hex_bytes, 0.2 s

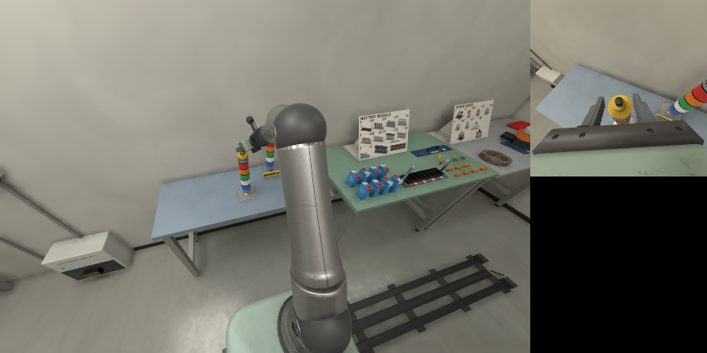R -108 494 722, -55 64 53, 70 1 71, 50. Base. Camera 1590, 0 69 72, 100 0 0

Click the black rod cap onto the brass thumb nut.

7B67A165D8008008008AC800800800
